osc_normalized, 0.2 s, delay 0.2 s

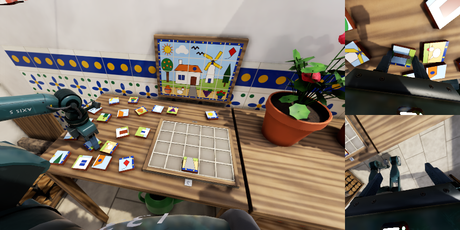R 303 -286 1081, 0 0 -100, 0 -100 0, 110. L 333 473 819, 0 1 -100, -24 -97 -1, 51. Base. Head 22 41. Camera 107 31 1296, 70 28 -66, 37 -93 0

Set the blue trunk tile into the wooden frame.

[0.000, 0.000, 0.000, 0.000, 0.000, 0.000, -1.00, 0.006, -0.017, 0.063, 0.001, 0.002, -0.014, 0.21, 0.000, 0.000, 0.000, 0.000, 0.000]
